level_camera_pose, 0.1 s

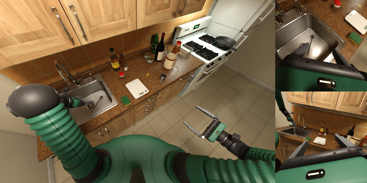R 318 525 192, -68 7 73, 65 -40 64, 110. L -415 647 364, 21 82 54, 93 1 -37, 98. Base. Camera 1704, 0 82 57, 100 0 0
R580631298432507573565460564110 L396662341521582554593501463098 B500500500

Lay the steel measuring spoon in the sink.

L400656336522582552593500462110
